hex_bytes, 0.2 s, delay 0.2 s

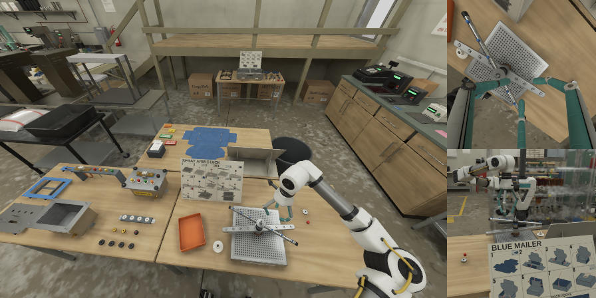R 256 747 326, 0 100 0, 100 0 7, 58, tips 0 -36 199, 31 18 199, -29 17 199. Base. Camera 984, 0 68 73, 100 1 0

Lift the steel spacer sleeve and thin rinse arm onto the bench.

7C977D84C7F781382EA90800800800800800800800800800800800800
